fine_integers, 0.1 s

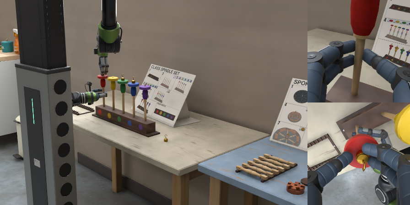R 419 241 262, -2 -3 -100, -43 -90 3, 16, tips 0 -17 145, 12 13 144, -12 20 147. L 412 239 145, 97 24 0, 24 -97 0, 5, tips 0 12 144, 12 -10 145, -12 -10 146. Base. Camera -1139 -1610 740, 70 66 -26, 68 -73 0
41909,24103,26157,30345,-6886,-170,1640,0,-1698,14451,1152,1308,14447,-1151,1996,14654,41246,23861,14500,-20986,-2542,-20881,459,0,1151,14406,1151,-1019,14546,-1152,-1017,14601,0,0,0

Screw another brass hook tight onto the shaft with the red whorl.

41937,24105,26146,30346,-6881,-173,1853,0,-1758,14457,1151,1614,14581,-1152,1783,14648,41228,23856,14461,-21004,-2554,-20869,0,0,905,14309,1151,-819,14447,-1152,-768,14502,10,1,0
